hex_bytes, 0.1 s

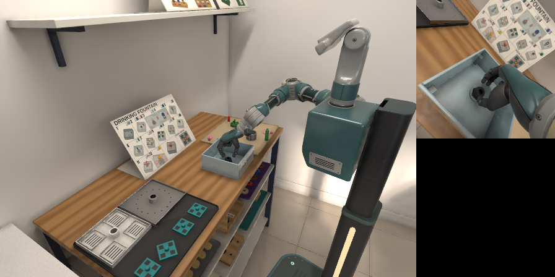R 77 623 972, -3 100 -1, -98 -2 22, 36, tips 15 22 124, 24 72 126, 6 73 126, -10 40 66, -21 39 59. Base. Camera 1565, -2 48 88, 100 3 0

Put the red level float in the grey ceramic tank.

800800800800800800A0380080080080080C8008007F37FA800800800800800800800800800
